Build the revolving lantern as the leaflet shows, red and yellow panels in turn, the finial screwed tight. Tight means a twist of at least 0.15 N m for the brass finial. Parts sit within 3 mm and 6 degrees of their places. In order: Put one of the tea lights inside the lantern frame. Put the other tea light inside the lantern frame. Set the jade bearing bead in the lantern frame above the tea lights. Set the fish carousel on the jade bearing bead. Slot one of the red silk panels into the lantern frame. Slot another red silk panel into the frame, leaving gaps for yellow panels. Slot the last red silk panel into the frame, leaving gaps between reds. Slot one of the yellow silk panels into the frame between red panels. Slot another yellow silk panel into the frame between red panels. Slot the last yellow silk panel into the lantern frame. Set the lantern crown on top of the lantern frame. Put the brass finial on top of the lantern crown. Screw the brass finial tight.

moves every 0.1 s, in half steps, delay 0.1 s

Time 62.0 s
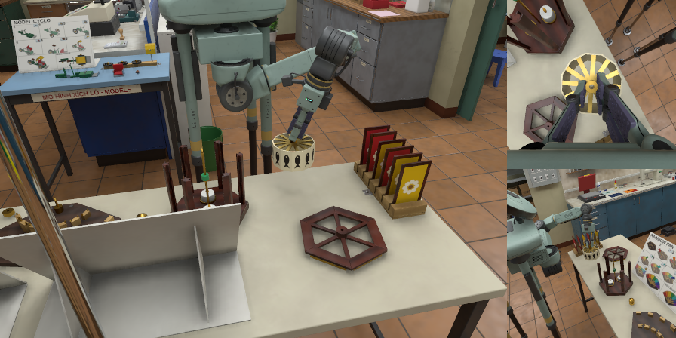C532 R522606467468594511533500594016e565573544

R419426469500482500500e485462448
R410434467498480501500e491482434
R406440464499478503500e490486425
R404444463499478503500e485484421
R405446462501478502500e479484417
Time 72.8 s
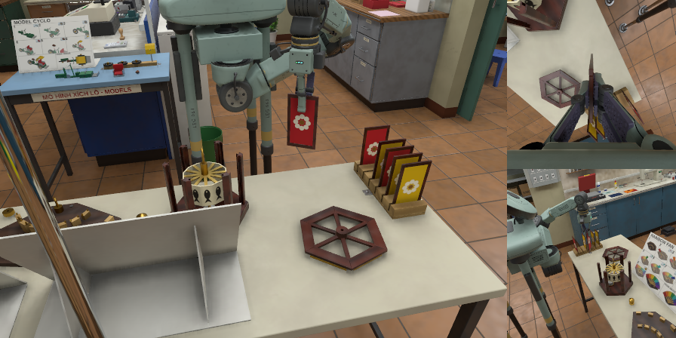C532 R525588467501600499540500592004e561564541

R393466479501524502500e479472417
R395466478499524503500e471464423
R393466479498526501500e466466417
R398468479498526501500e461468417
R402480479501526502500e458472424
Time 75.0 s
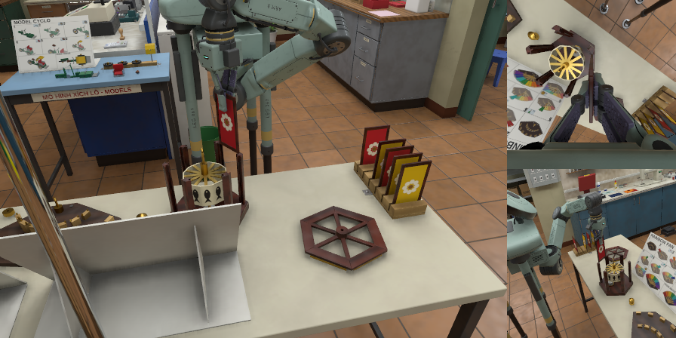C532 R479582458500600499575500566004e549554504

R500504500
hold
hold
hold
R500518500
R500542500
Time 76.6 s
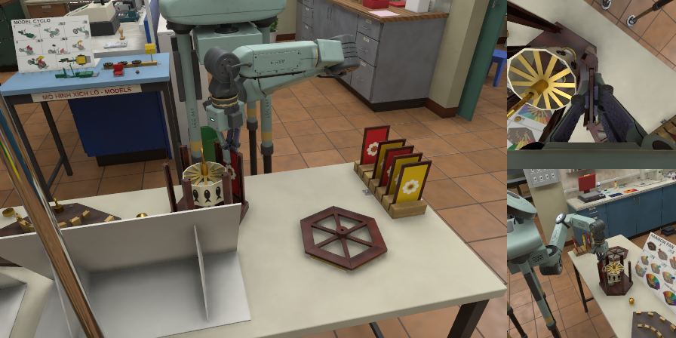C532 R479620458500600499575500566005e557568502

hold
hold
hold
hold
R500482500
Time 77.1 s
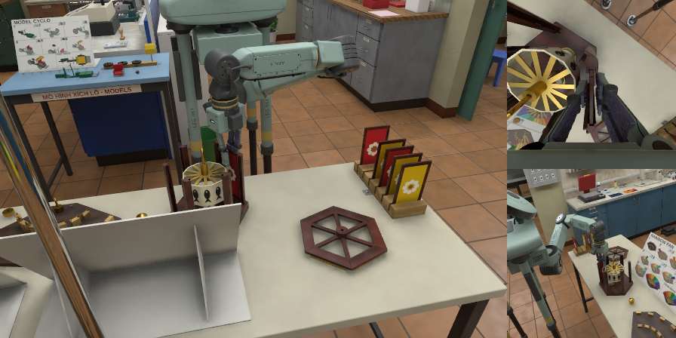C532 R479620458500600499575500566014e557569502

R500460500
R500432500
R507412501500498500500e490466516
R526408508501492502500e498470534
R551418516501486502508e510484550
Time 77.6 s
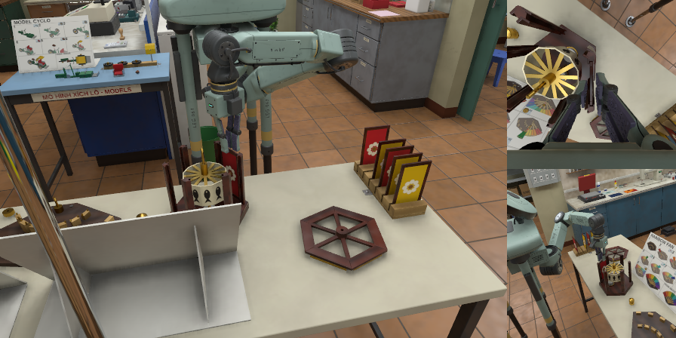C532 R480605458500600499575500567014e555562506

R577450524503480503500e527508567
R598480530503474503500e537526584
R605506531504472505500e539540590
R609512531503470503500e533540595
R609516531503470503500e516518610
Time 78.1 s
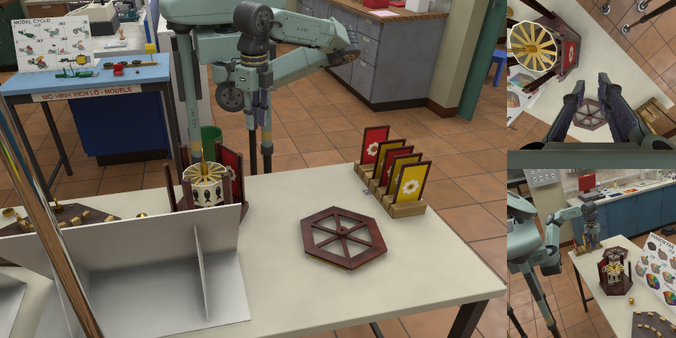C532 R502597465496600501559501580022e563569527

R606516533503470503500e506512608
R606514533503472503500e496502605
R607514532503472503500e490500597
R605514531503472503500e489504585
R607514532502470504500e481496582
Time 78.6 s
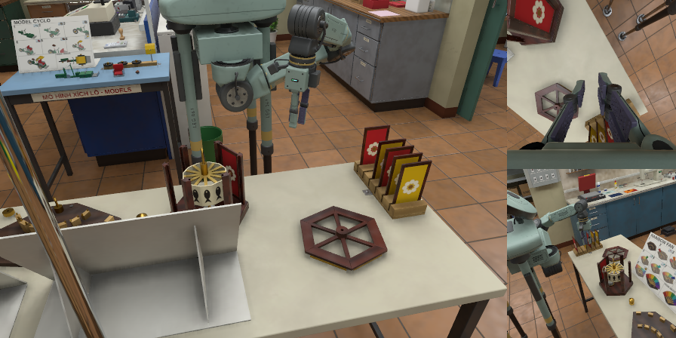C532 R529601473492600502537501593022e562571554

R606514530502472504500e481498568
R605514531502472504500e487508552
R606516530502470504500e491514542
R606516530502470504500e483492539
R605514531502472504500e481484531
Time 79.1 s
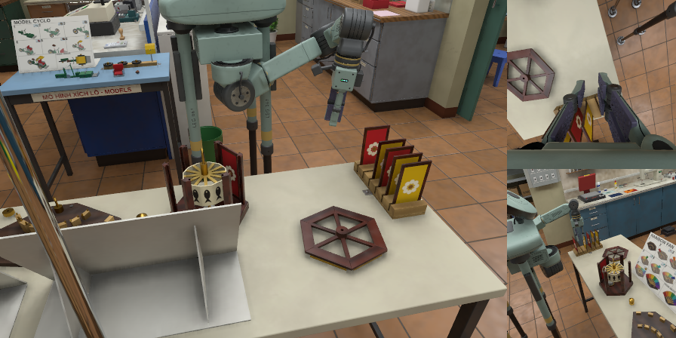C532 R554604481487599501514501599022e559572565

R605512531501472502500
R601512528499472503500
R596514526499474503500
R576512522501480502500
R551508514500486500500
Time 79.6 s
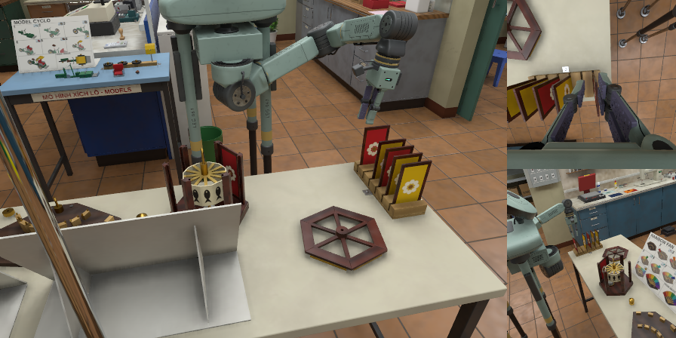C532 R582608490483598497487500599022e558574570

R526502503
hold
hold
hold
R500516500
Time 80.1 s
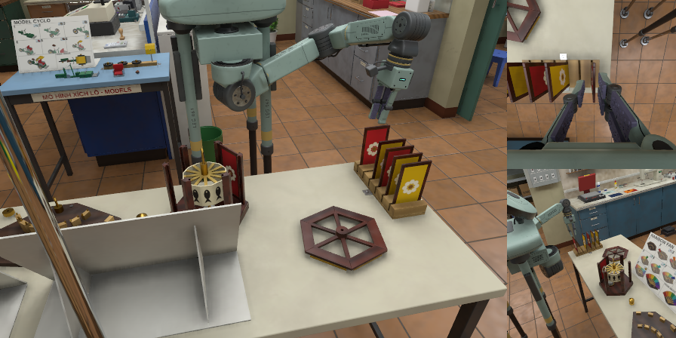C532 R587609491483598497483500599022e558574570

R500536500
R500554500
R497560499
R500552500e502518508
R500536500
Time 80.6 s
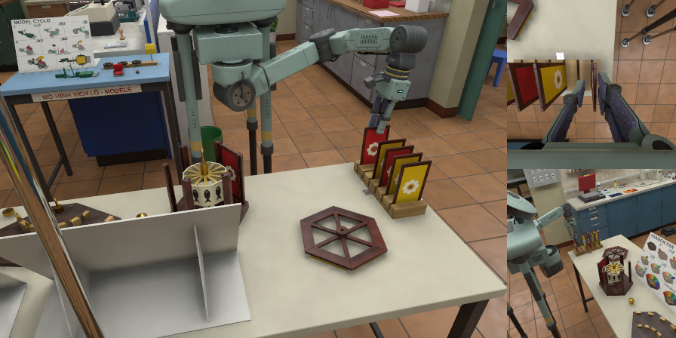C532 R587620491483598497483500599022e559580572

R500518500
hold
hold
R500500500500498500478
hold
hold
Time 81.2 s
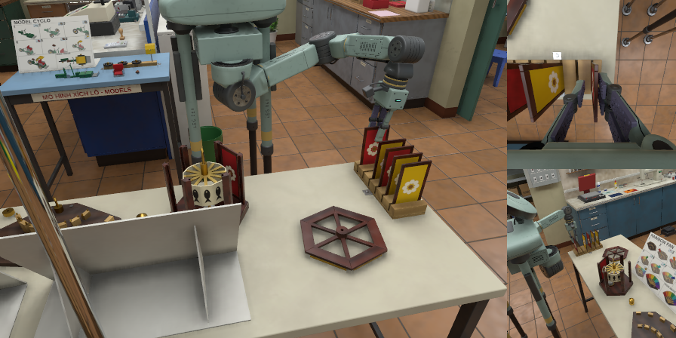C532 R587623491483598497482500598021e559581573

hold
hold
hold
hold
hold
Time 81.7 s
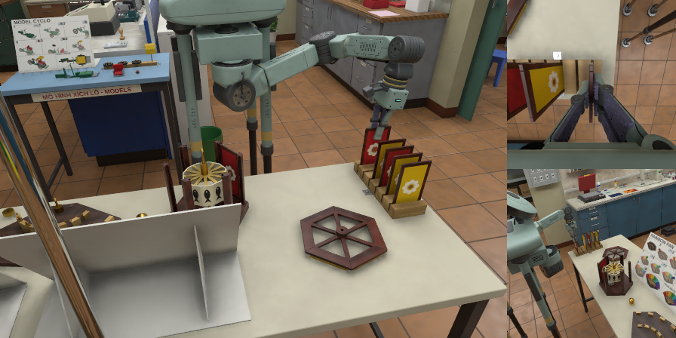C532 R587623491483598497482500598004e559581573

hold
hold
R500480500
R498458501
R488430497500494500500
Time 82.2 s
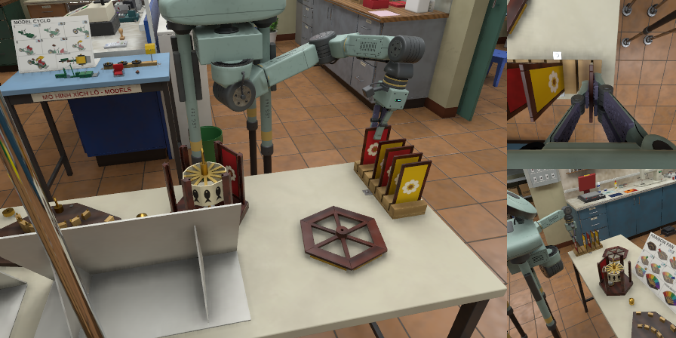C532 R587621491483599497482500598004e559579572

R472418493500488500500
R441424483500482500500
R412446477501480502500
R397462473501480502500
R392466471501480502500e494484501
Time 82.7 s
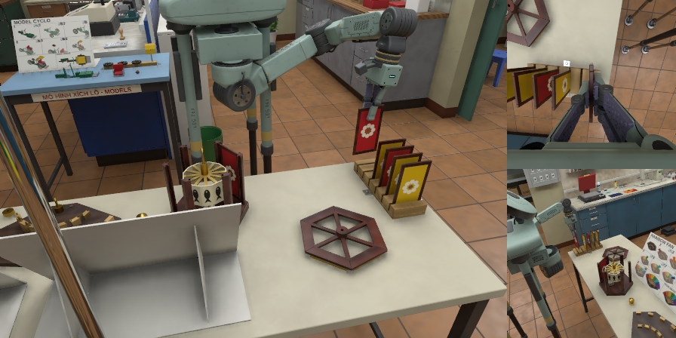C532 R573604487484599495469500595004e555568572

R391468469499480503500e503498492
R392470471499480503500e509502485
R392470471501480502500e509496476
R392468471500480500500e510492469
R391468469499480503500e513492457
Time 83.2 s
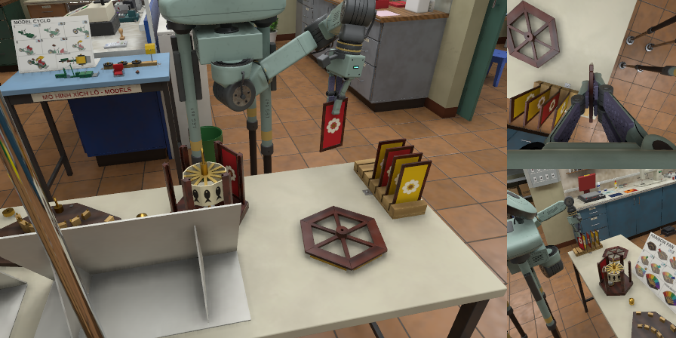C532 R546595479485599492453500588004e556566568

R391468469499480503500e519496445
R392468471499480503500e518494434
R392468471500482500500e520496420
R391466469500480500500e520498405
R391468469499480503500e514496392
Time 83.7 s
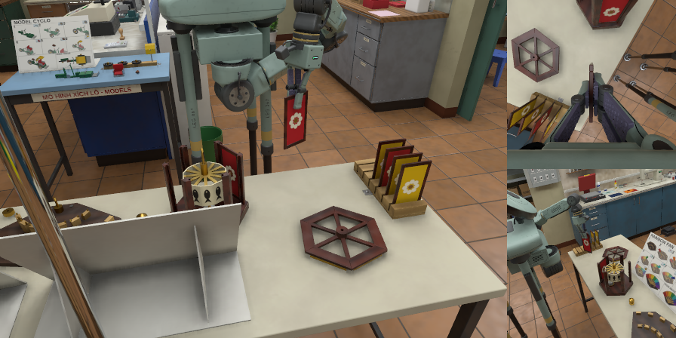C532 R518587471488599489438501578004e560564549

R394468470499480503500e503488393
R394468472499482503500e489474395
R392468471500480500500e473460400
R394468470500480500500e466460403
R394468470498480501500e456462401
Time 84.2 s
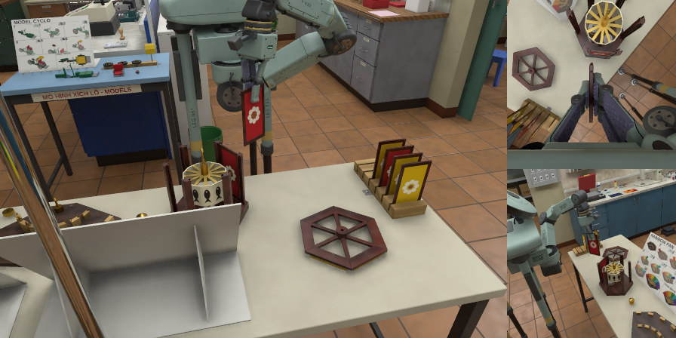C532 R493579464489599487426501567004e558559527

R392466471499480503500e450468393
R394468472499480503500e441476386
R394468472498480501500e431482384
R394472470498480501500e418484390
R394480472500478500500e414484405
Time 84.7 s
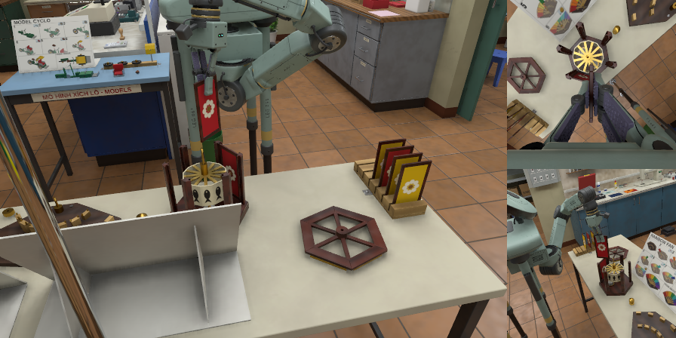C532 R462570456492599485414501552004e539549493

R409514476500476500500e430496425
R426544479498474501500e449518429
R457554487498480501500e476536443
R484546494499488503500e496532467
R499528498e507518490
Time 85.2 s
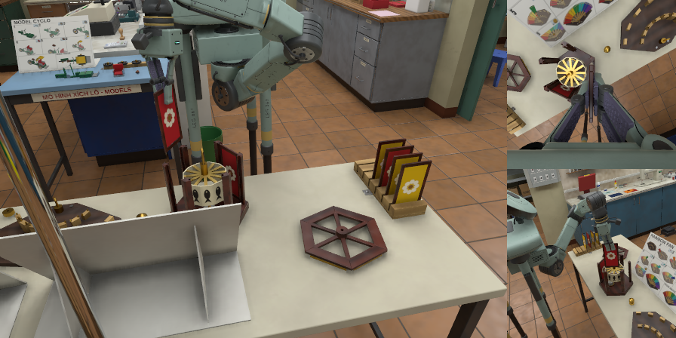C532 R444576450495599484406501534004e528553477

R503514501500498500500e505506497
R500506500
hold
hold
hold
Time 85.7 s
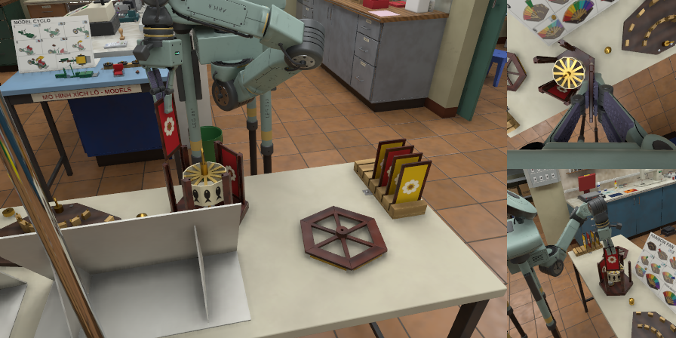C532 R444579450495599484406501533004e528554477

hold
R500502500
hold
R500504500
R500506500
R500508500
R500508500
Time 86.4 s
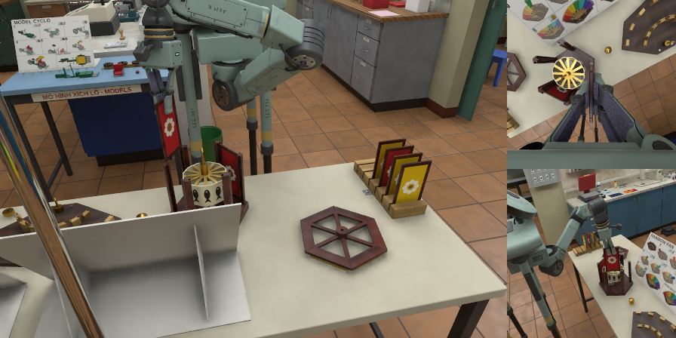C532 R444580450495599484406501533004e529554477

R500508500
R500506500
R500504500
hold
hold
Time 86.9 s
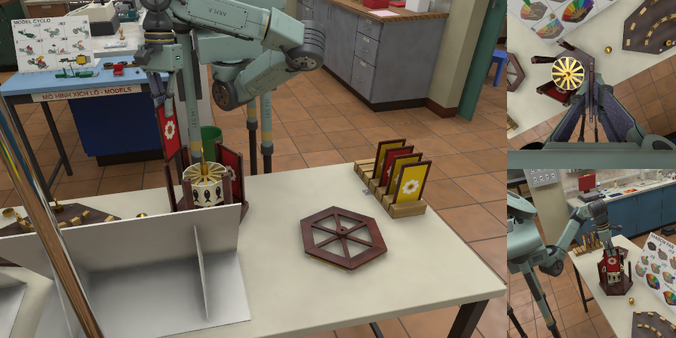C532 R444582450495599484406501533004e529555477

hold
R500518500
R500540500
R500570500
R499590498
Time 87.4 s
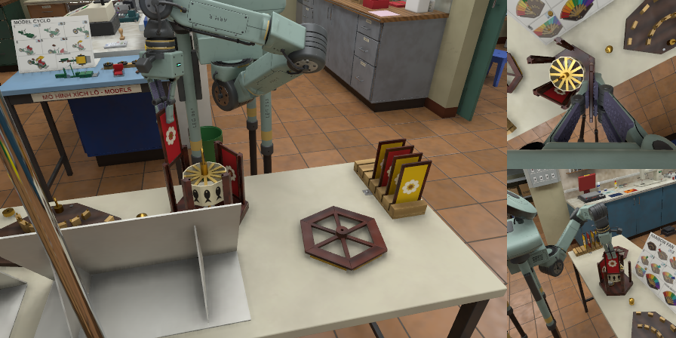C532 R444587450495599484406501533004e530556476

R500600500
R500602500e520546486
R500594500
R500582500
R500562500
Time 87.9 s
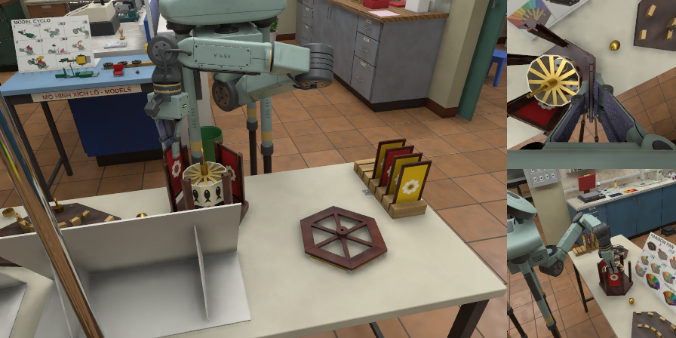C532 R444612450495599484406501533004e534566473

R500538500500500500510
R500516500500500500508
hold
hold
hold
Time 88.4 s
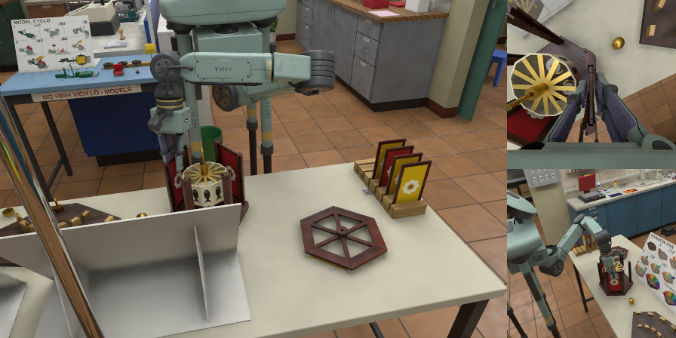C532 R444619450495599484406501533014e535569472

hold
R500482500
R500460500
R502430499498502501500
R507410501498508501500
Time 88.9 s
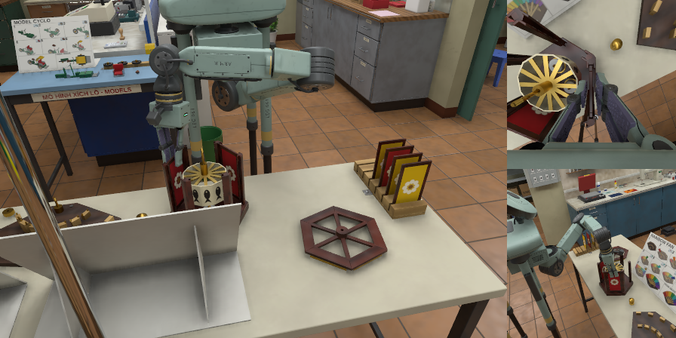C532 R444611450495598483406501533014e535566474

R527406501498516501500
R552418502496524502508e534510526
R581448504496526502500e557540533
R602480506496524502500e578546559
R611504506498522501500e583538585
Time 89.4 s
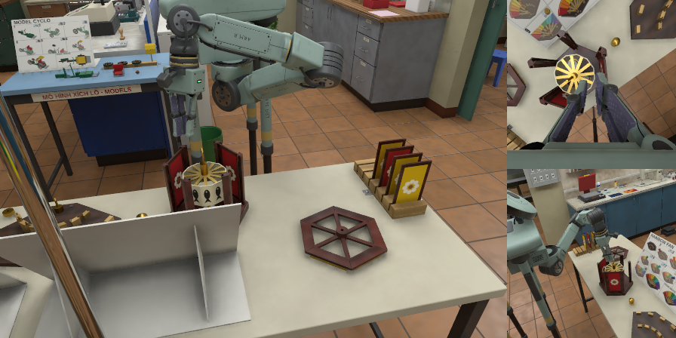C532 R456595451490598482412500548014e542568479

R614510509498522501500e584526611
R612512508498522501500e571516619
R611512506498520501500e560518620
R613512507498520501500e549528612
R609512507498520501500e537522608
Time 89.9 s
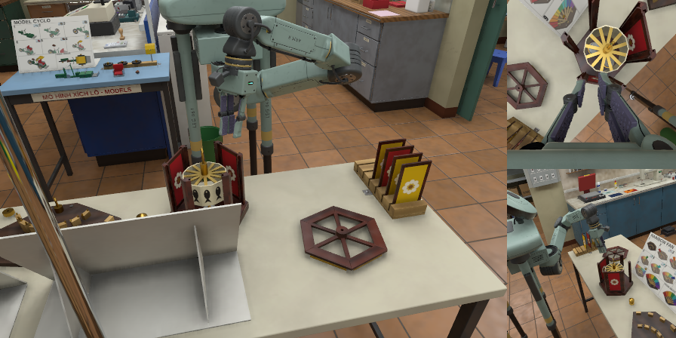C532 R488597453484597482424500565022e563577512

R609512507498522501500e524510610
R612510508498522501500e516506605
R610510509498520501500e511514590
R609510507496520502500e503508578
R609512507498520501500e503514563
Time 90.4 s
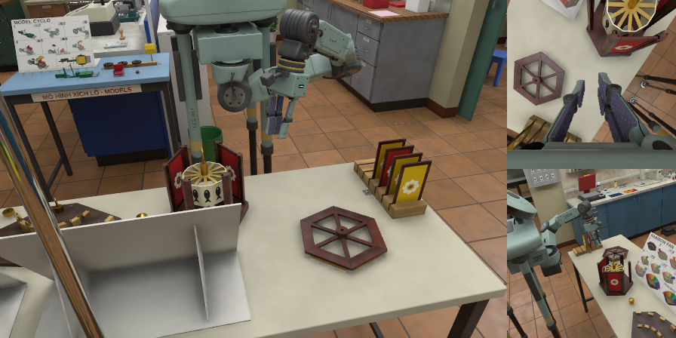C532 R514600456480596483436500577022e567580534

R613512507498522501500e499508555
R611512506499522503500e495496546
R608510505499520503500e492486539
R611510506498520501500e490478531
R612512508498522501500e494486516
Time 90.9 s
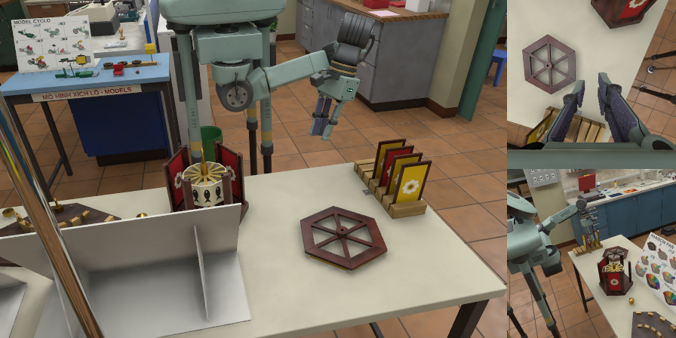C532 R543603458473595486452500588022e567581548

R609510507498522501500e494484507
R613512505498522501500e497490495
R611510506498520501500e497480484
R609510507499520503500e500486471
R606510506499520503500e504496461
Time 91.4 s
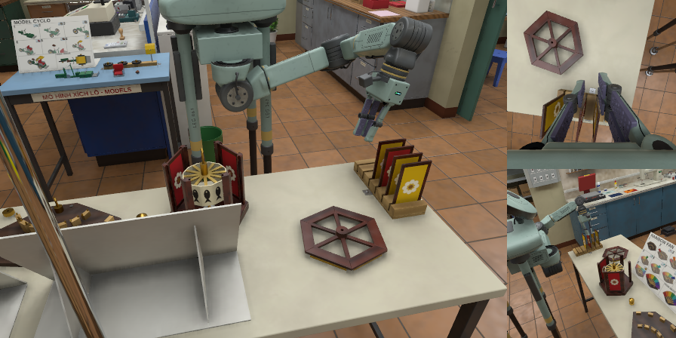C532 R575606460468594490471500596022e566577547

R598512503500520500500e500488456
R578510501499516498500e499488461
R554504502499510498500e499492470
R526500499
R508500498
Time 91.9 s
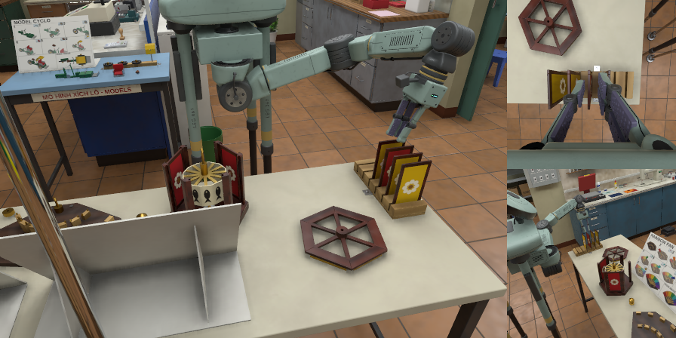C532 R592608462466594493482500598022e566576539

hold
hold
R499516498
R499532498
R501550497
